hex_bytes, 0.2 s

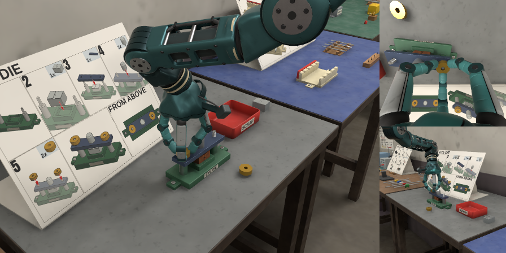R -14 473 686, 0 100 -1, -89 -1 -45, 22, tips 0 -19 150, 17 10 151, -16 10 150. Base. Camera 549, 0 52 86, 100 0 0

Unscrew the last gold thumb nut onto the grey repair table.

8038047FC80D7F9347DB6800800800800800800800800800800800800
